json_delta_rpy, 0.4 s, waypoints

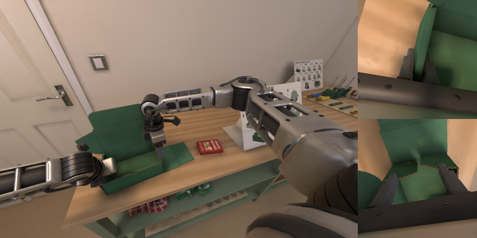R 460 -126 82, 1 0 -100, -100 6 -1, 73. L 480 83 30, 47 -5 -88, -7 -100 2, 13. Base. Head -29 35. Camera 115 -42 479, 72 -39 -58, -48 -88 0

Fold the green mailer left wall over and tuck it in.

{"right": {"position": {"x": -0.9, "y": -1.9, "z": -9.7}, "rotation": {"roll": -0.3, "pitch": 0.8, "yaw": 0.0}, "grip": 0.67}, "left": {"position": {"x": 1.0, "y": 1.9, "z": -14.0}, "rotation": {"roll": 0.7, "pitch": 0.2, "yaw": 0.5}, "grip": 0.09}, "base": {"forward": -0.1, "left": 0.0, "turn_left": 0.0}}
